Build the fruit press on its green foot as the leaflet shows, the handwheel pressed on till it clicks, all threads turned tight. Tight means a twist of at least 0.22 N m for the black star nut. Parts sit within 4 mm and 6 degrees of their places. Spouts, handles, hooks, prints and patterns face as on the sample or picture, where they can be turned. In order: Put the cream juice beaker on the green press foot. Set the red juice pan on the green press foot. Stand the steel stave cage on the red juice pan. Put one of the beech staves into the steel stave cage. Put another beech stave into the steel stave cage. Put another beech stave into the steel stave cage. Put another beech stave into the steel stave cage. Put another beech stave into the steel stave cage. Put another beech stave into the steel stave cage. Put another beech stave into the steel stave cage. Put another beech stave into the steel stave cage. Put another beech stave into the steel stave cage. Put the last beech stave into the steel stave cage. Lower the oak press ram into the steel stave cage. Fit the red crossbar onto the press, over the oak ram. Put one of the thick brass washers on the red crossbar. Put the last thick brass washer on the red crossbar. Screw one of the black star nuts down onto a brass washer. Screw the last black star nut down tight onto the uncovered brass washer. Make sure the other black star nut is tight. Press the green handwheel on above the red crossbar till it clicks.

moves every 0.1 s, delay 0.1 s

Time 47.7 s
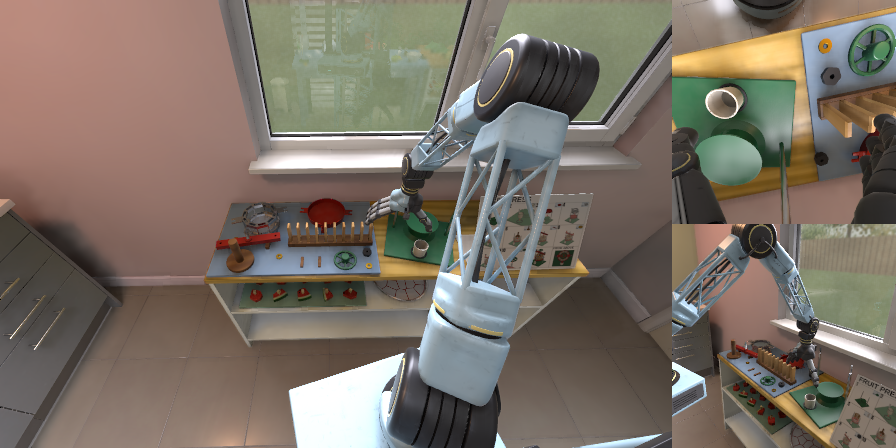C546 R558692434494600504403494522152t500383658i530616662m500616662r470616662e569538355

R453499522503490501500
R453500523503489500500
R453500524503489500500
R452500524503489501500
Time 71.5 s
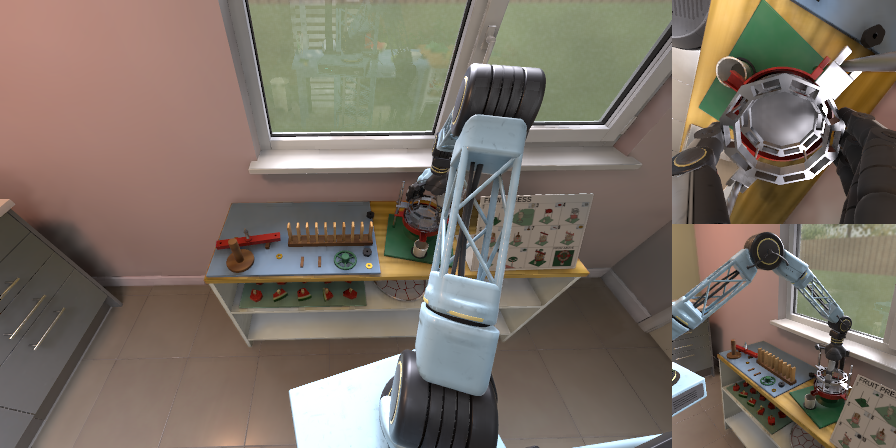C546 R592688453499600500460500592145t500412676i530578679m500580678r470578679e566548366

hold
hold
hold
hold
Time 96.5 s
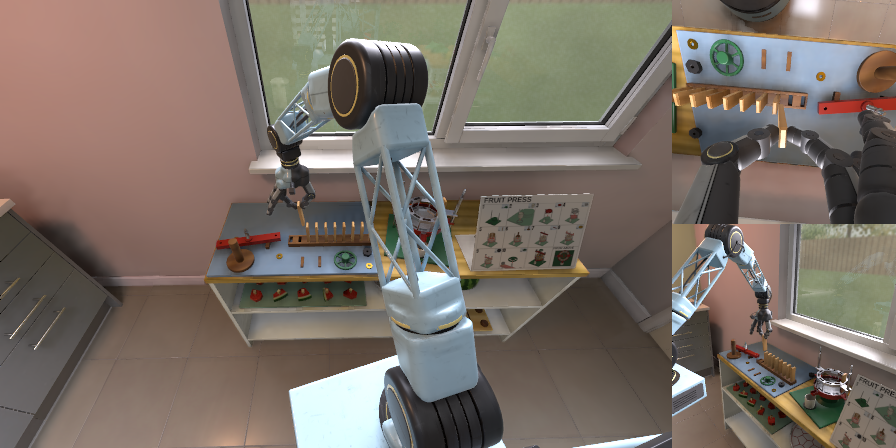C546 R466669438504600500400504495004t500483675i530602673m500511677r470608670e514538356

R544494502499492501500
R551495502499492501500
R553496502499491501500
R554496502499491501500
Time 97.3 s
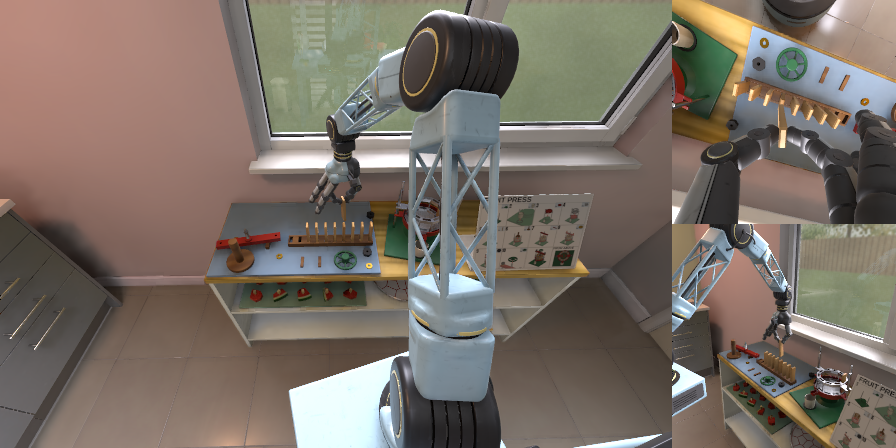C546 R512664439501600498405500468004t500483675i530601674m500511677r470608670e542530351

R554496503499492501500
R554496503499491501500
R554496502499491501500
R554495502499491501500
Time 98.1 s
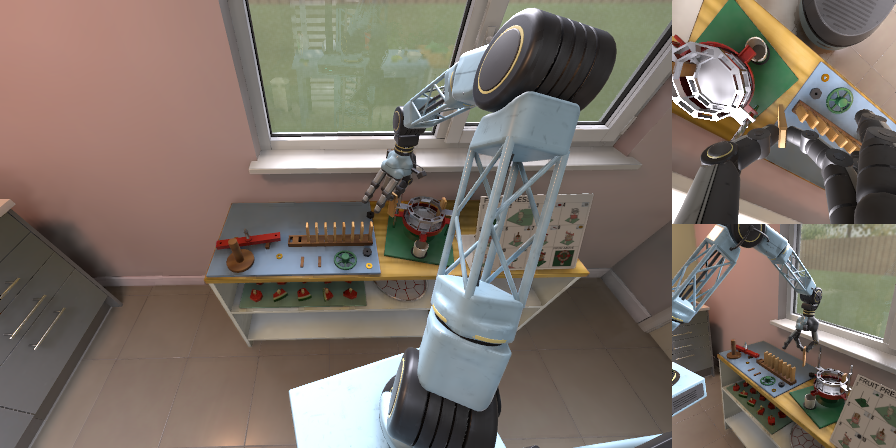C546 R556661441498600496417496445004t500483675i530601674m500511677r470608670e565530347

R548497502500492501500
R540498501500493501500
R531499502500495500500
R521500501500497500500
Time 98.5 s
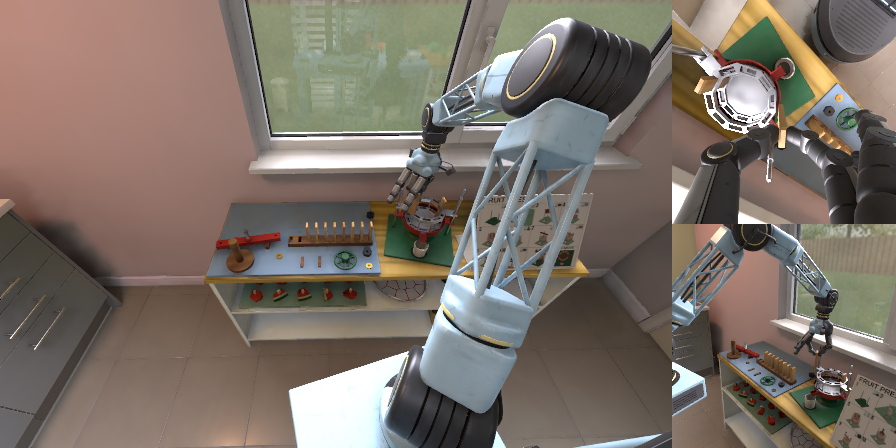C546 R575660441496600495423494436004t500483675i530601674m500511677r470608670e575532345

R514500501500498500500
R507500500
hold
hold
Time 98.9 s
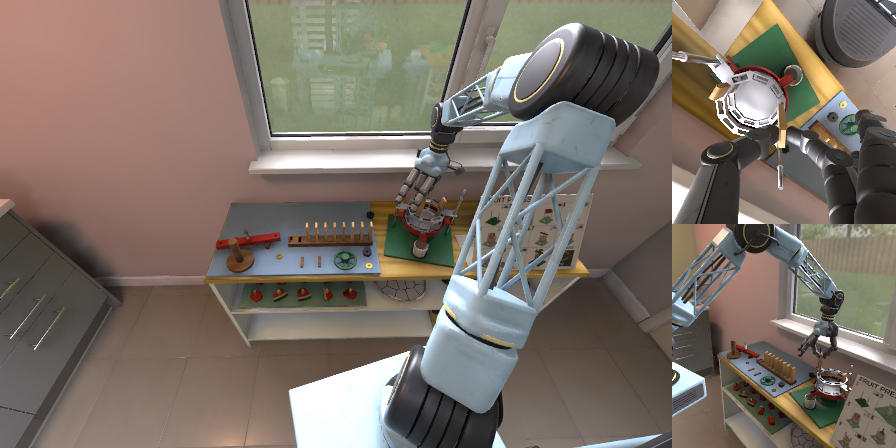C546 R580660442496600495425494434004t500483675i530601674m500511677r470608670e578533345

hold
R499504499
R498509499
R499512499
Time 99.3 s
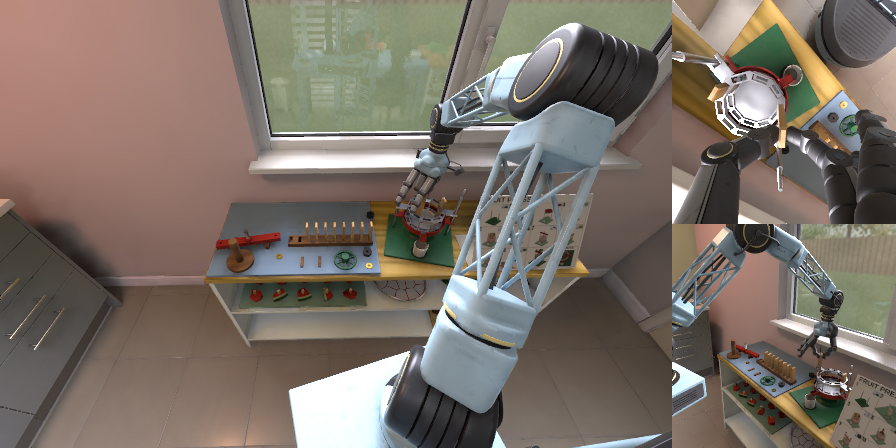C546 R580662441496600495425494434004t500483675i530601674m500511677r470608670e579534346

R500513500
R500517500
R499522500
R499524500
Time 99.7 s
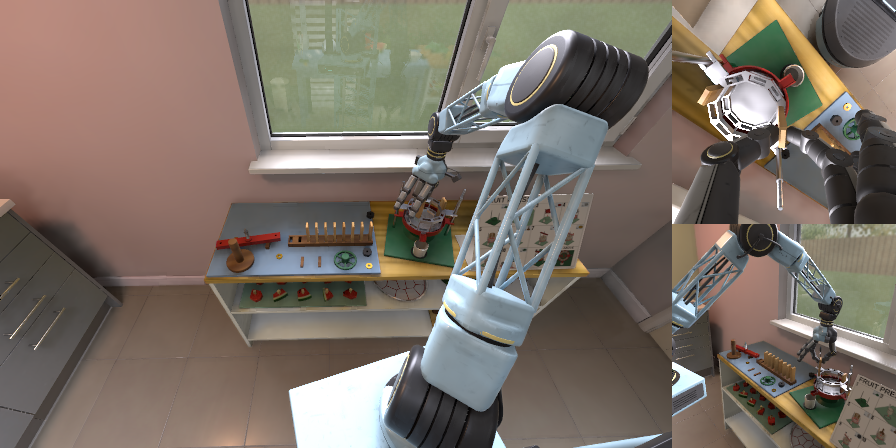C546 R580668441496600495425494434004t500483675i530601674m500511677r470608670e579536348

R500522500
R500517499
R500513499
R500509499
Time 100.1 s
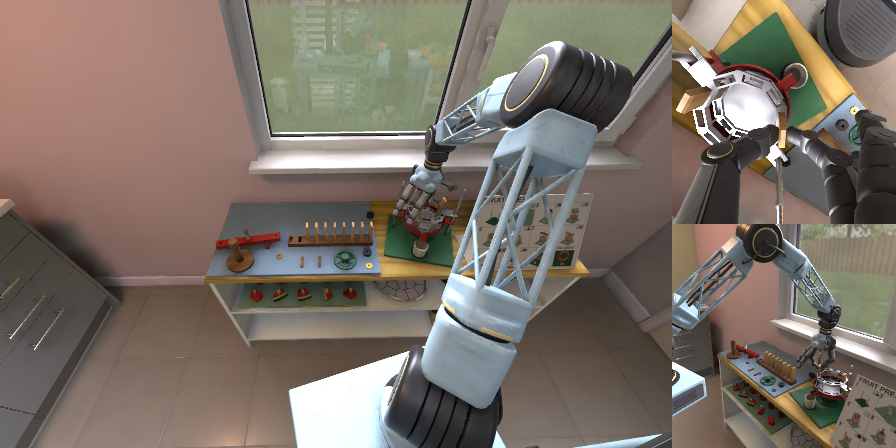C546 R580678441496600495425494434004t500483675i530601674m500511677r470608670e581540352

R500507500501500500500
hold
hold
hold
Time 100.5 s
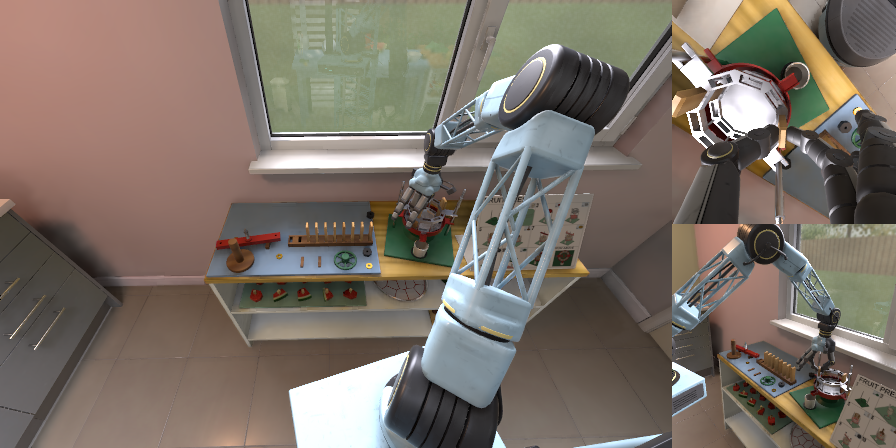C546 R580679441496600496425494434004t500483675i530601674m500511677r470608670e581541352

R500501500t500507498m500490496
Rt500499500m500499500
Rm500501500
hold
Rt500499500m500501500
R500499500
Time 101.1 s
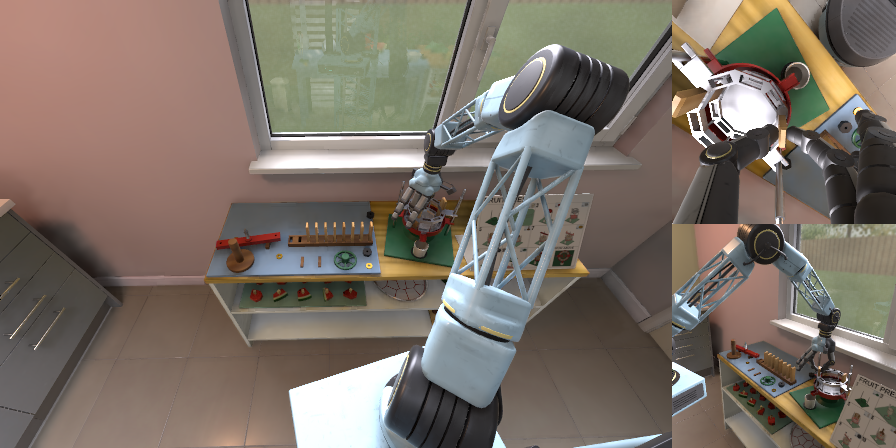C546 R580680441496600496425494434008t500481675i530601674m500513678r470608670e581541353

R500493500t500496500m500504500
R500487500t500495499m500504499
R498482499t500497500i500504497m500504500r500503498
R494481498500501500500i500513491m500504500r500509493
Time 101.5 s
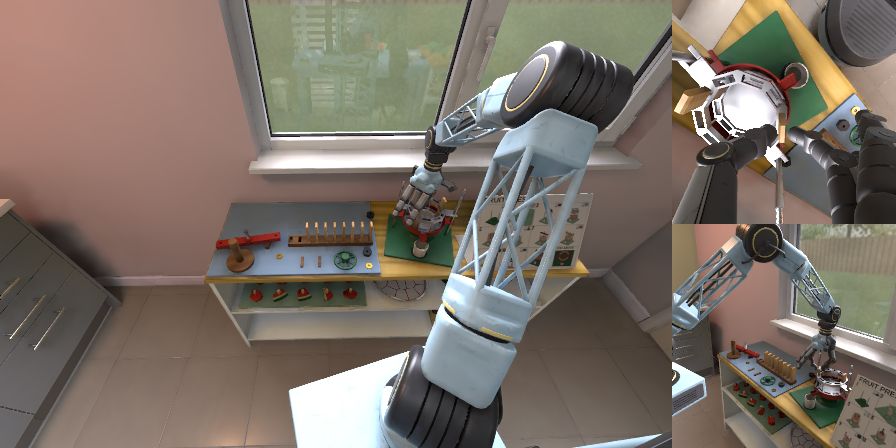C546 R580676441496600496425494434015t500478675i530601674m500516677r470608670e581540351

R481486494500503500500t500500501i500518488m500504501r500512490
R466493491500506499500i500516489r500512490
R454500488500508498500i500512491r500509493
R448506488500509498500i500507494r500506495
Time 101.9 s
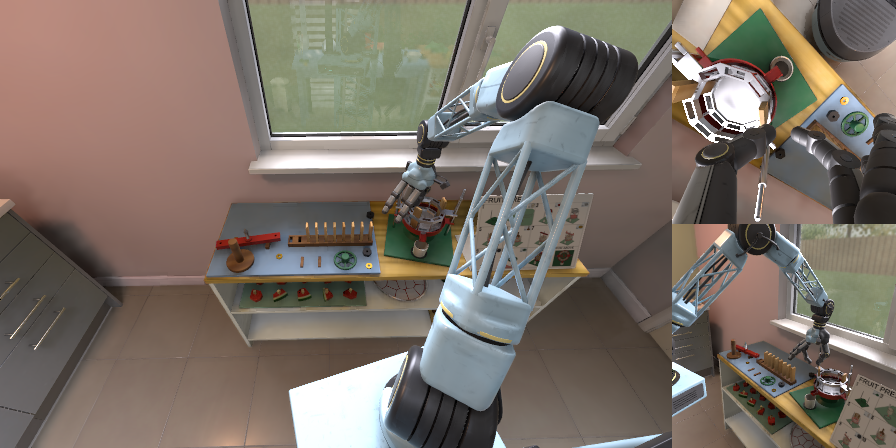C546 R569671439497600496421495439019t500477676i530618662m500520678r470620661e576535348

R448509489500510499500
R447510490500510499500i500502498
R447510491500510499500r500503497
R447510493500510498500i500501499
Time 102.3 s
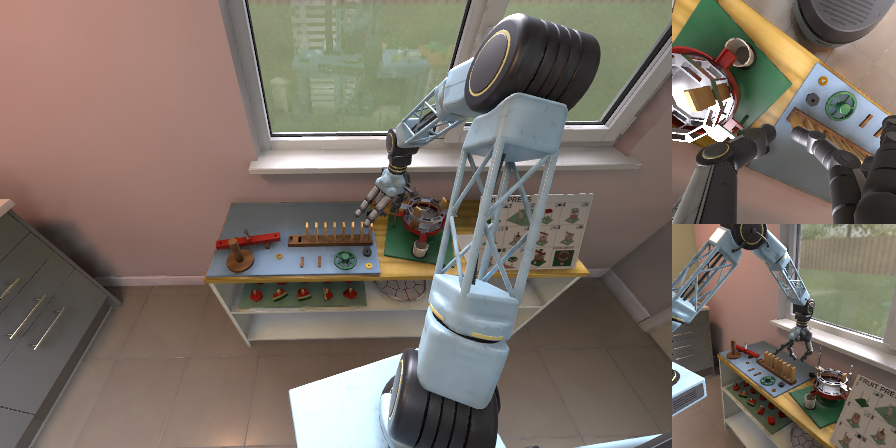C546 R546675434499600497413497452019t500477676i530624658m500520678r470621660e563531349

R447510495500509498500
R446510496501509499500r500505496
R446510498501510499500
R447510499501510499500r500503497
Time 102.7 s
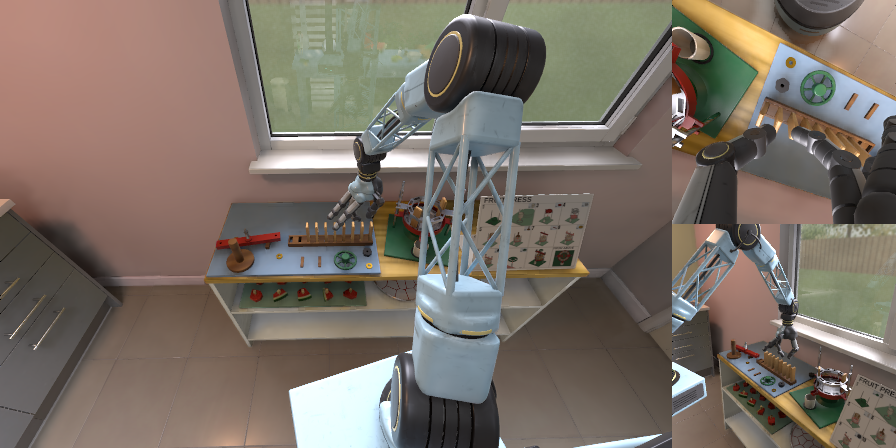C546 R523680432501600498406500465019t500477676i530624657m500520678r470624658e549531353

R447510501501510499500
R446510502501509499500
R446510504501509499500
R447510505501509499500r500499501
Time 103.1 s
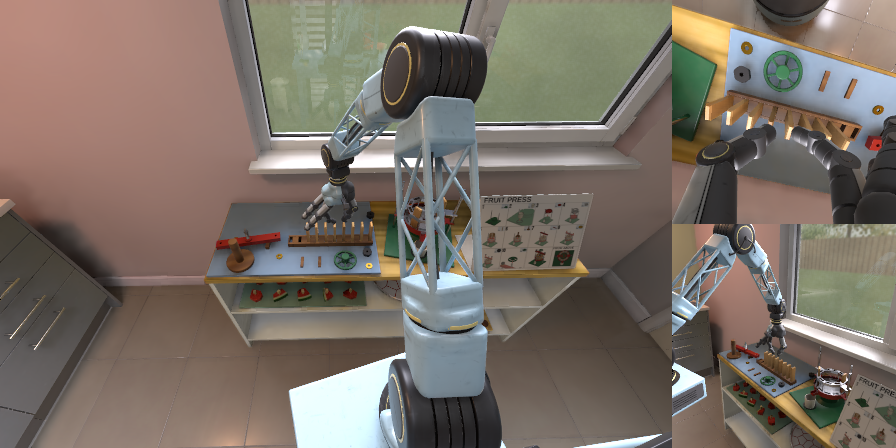C546 R500684433502600499402502480019t500477676i530625657m500520678r470625656e533535357

R450510506501509499500
R454509507501509499500
R460508507501507499500
R469506506501505500500
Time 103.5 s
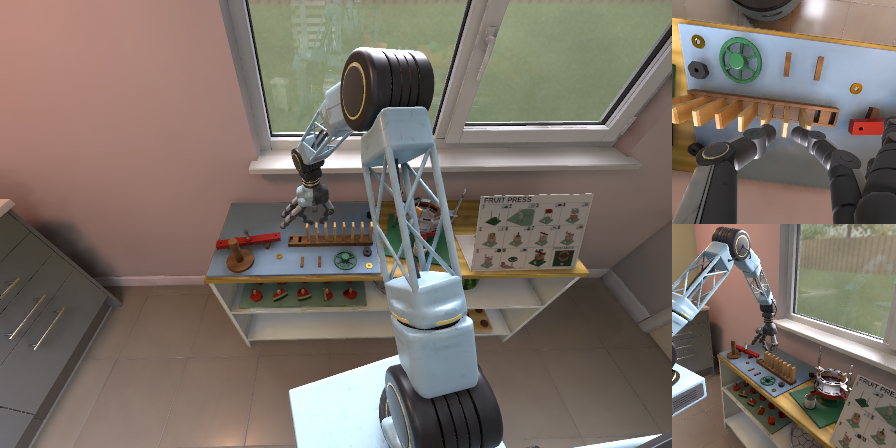C546 R477689437505600499400505495019t500477676i530625657m500520678r470624657e515543362

R479504504501504500500
R487502503
R494501501
hold
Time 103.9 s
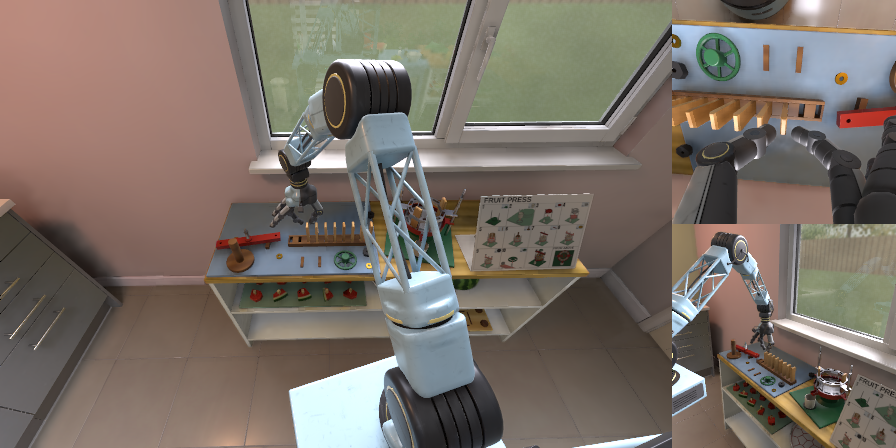C546 R471690438505600500400505498019t500477676i530625657m500520678r470624657e511545363

R500500500
hold
R500501500500501500500
R500506500
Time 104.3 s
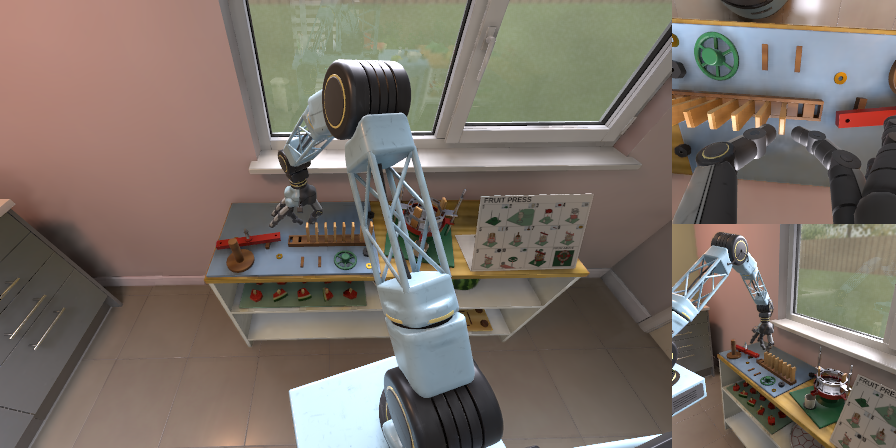C546 R470690438505600500400505499019t500477676i530625657m500520678r470624657e511545363

R500512500
R500515500
R499514500
R497511500
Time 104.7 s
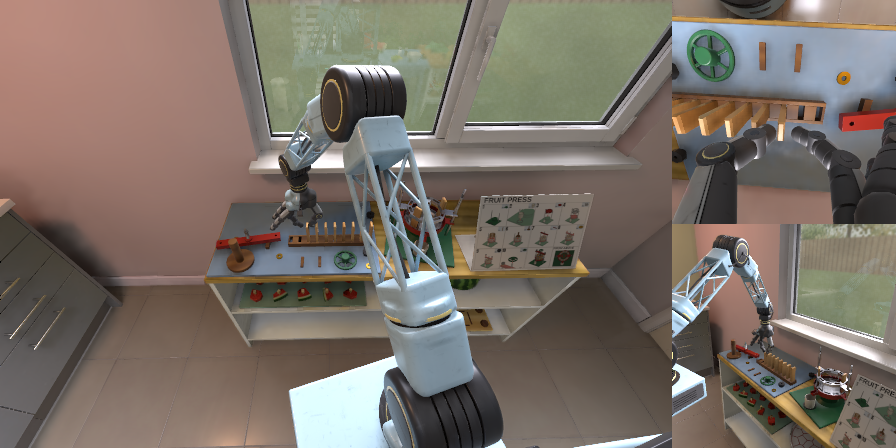C546 R470695438505600500400505499019t500477676i530625657m500520678r470624657e510548365

R497508500
R498503500
hold
R500500500
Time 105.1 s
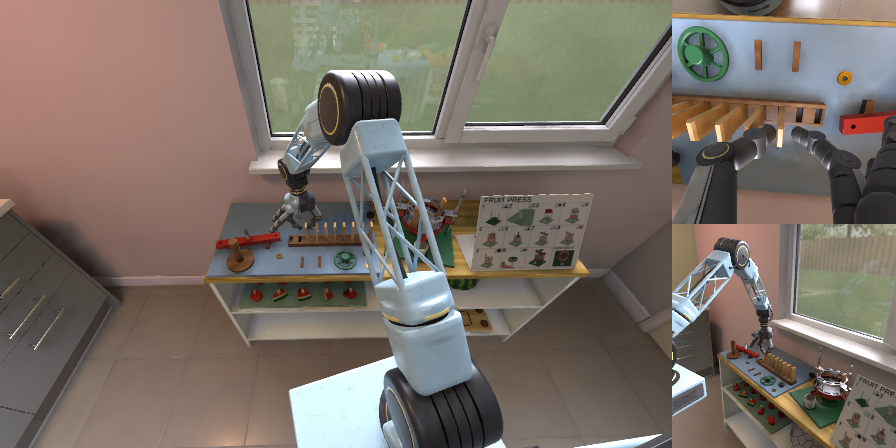C546 R469698438505600500400505499019t500477676i530625657m500520678r470624657e509550366

hold
Rt500501500m500498500
Rt500505500m500495500
Rm500495500
Rt500505500m500495500
Rt500505500m500495500
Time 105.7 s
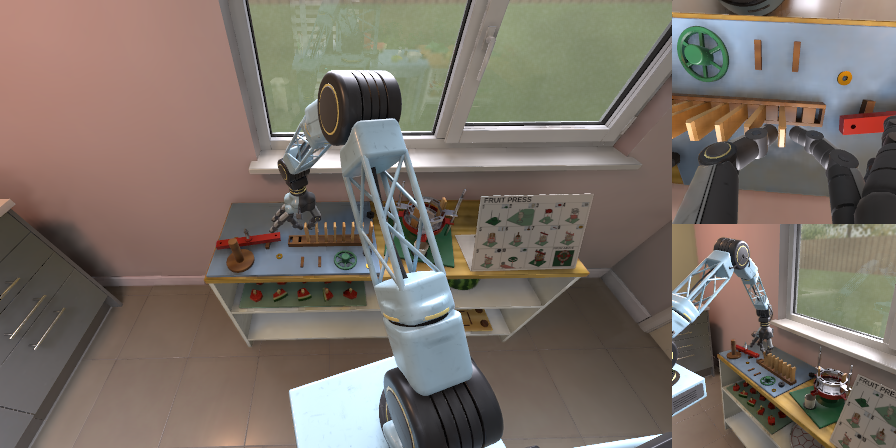C546 R469698438505600500400505499013t500480676i530625657m500516678r470624657e509550366

Rt500505500m500495500
Rt500501500m500498499
Rt500504498i500497502m500491496r500498502
Rt500509496i500493506m500483492r500493506
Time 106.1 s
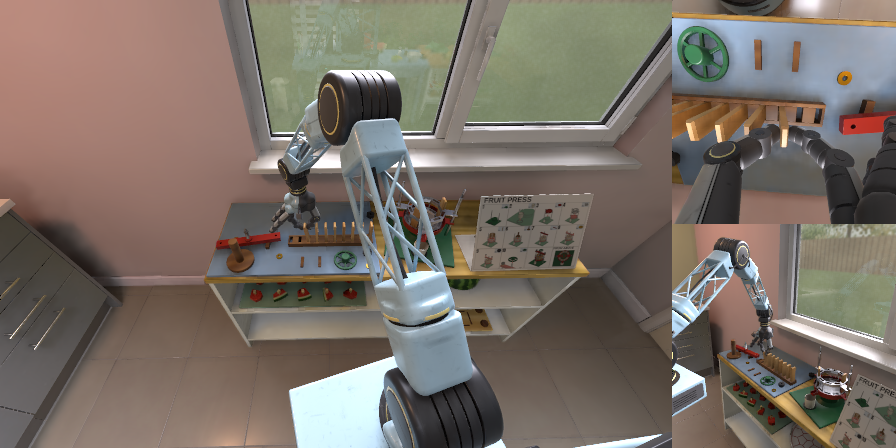C546 R469698438505600500400505499007t500483676i530624657m500514679r470624657e509550366

Rt500513494i500493506m500478490
R500498500i500492506r500492506
R499492500t500514494i500492506r500492506
R499485500i500492506r500492506
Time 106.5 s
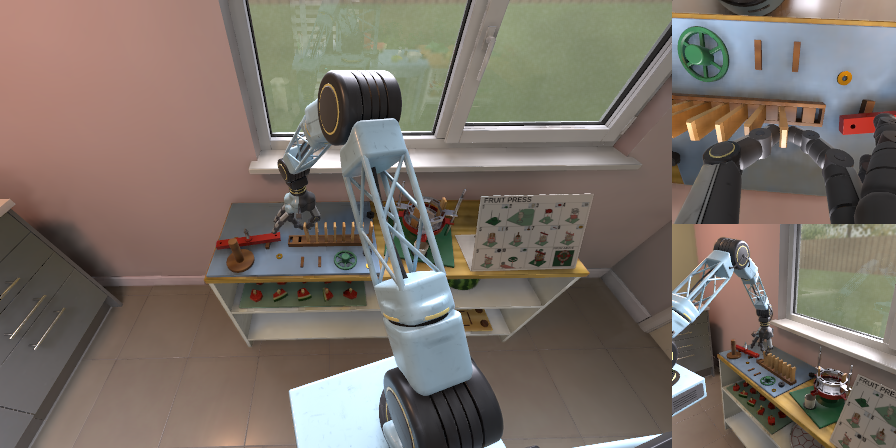C546 R469698438505600500400505499004t500484675i530616664m500512678r470616664e509550366

R499477500i500492505r500492505
R501471500i500492505r500492505
R504463500i500492505r500492505
R507457500500501500500i500492505r500492505
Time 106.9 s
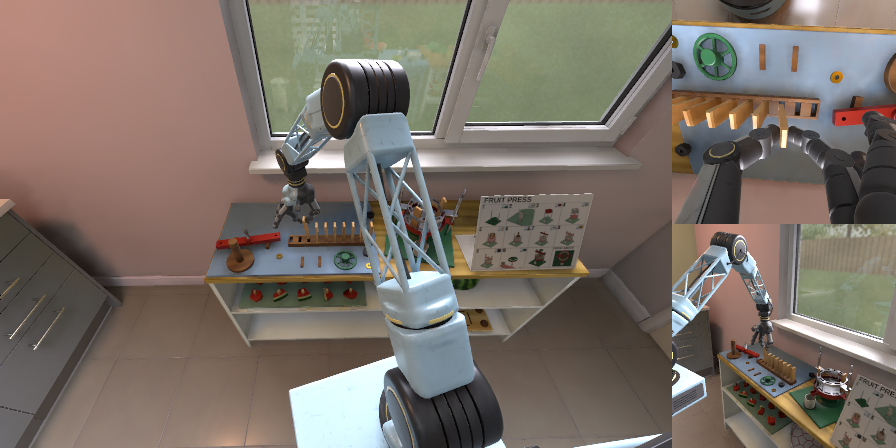C546 R469687438505600500400505499004t500485675i530606670m500512678r470606671e510545362

R509459500i500492504
R511466501500501500500
R518476502500502501500
R527482502500503501500i500497501
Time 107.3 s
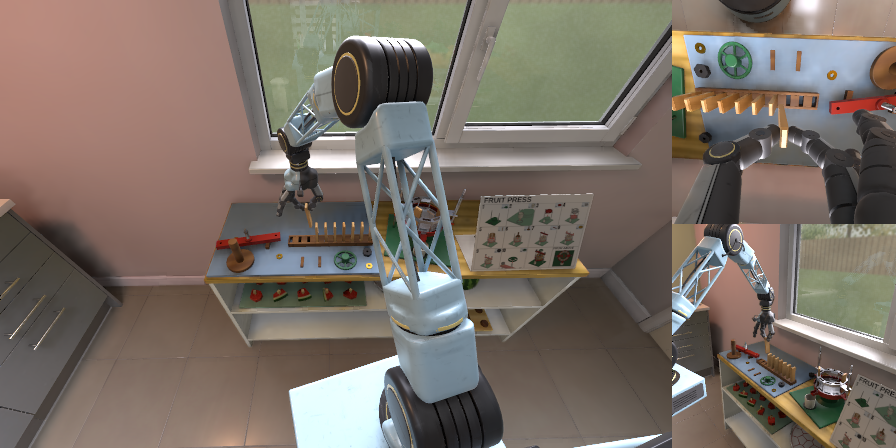C546 R473670438504600501400504501004t500485675i530597675m500512678r470600675e515536355

R538487502500505501500
R546489502500505500500
R551490502500506500500
R552490503500506501500
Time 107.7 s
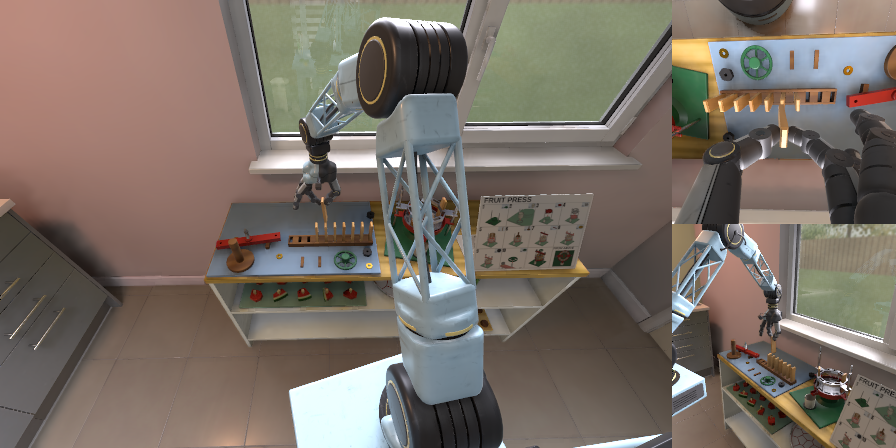C546 R491665439503600501400503507004t500485675i530595676m500512678r470600675e523531351

R553490503500506501500
R554490503500506501500
R553490502500506501500
R553490503500506501500
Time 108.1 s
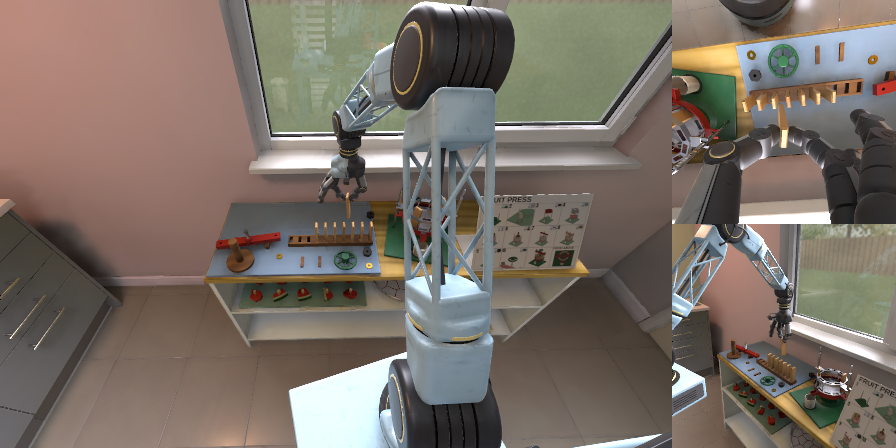C546 R514661440501600501401501517004t500485675i530595676m500512678r470599675e534527347

R553490503500506500500
R553490503500506500500
R553490502500506501500
R553490502500506501500
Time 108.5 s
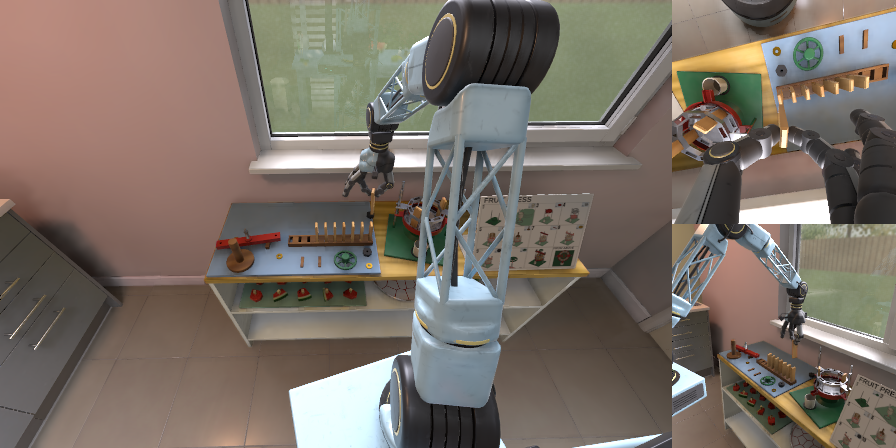C546 R540656441500600501404499527004t500485675i530595676m500512678r470599675e546524343

R553490503500506501500
R553490503500506501500
R554490503500506500500
R554491503500506500500
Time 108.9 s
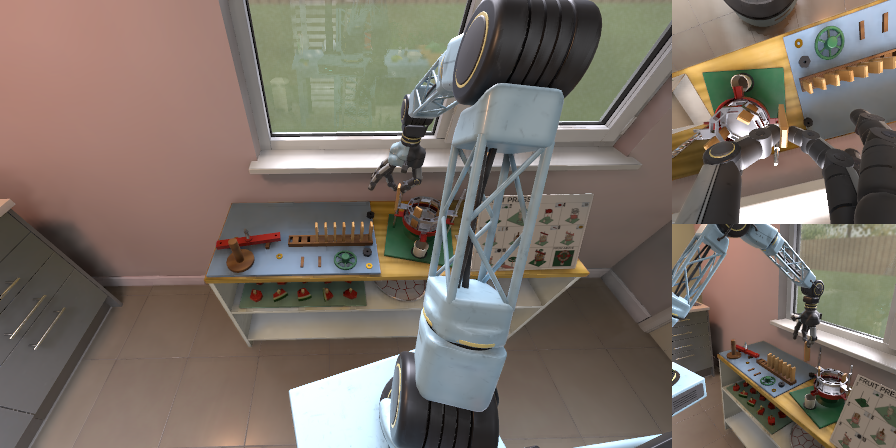C546 R560652442498600501406498534004t500485675i530595676m500512678r470599675e553524342

R552494503500506501500
R553497503500506501500
R554499503500506501500
R552501502500506501500
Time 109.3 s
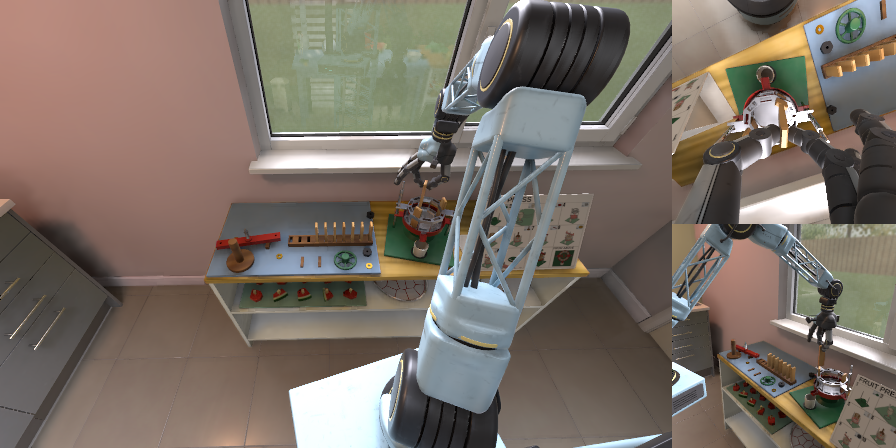C546 R583649443497600502410497542004t500485675i530595676m500512678r470599675e562526342

R546502502500505501500
R538502502500504500500
R529505501500503500500
R521508501501503500500
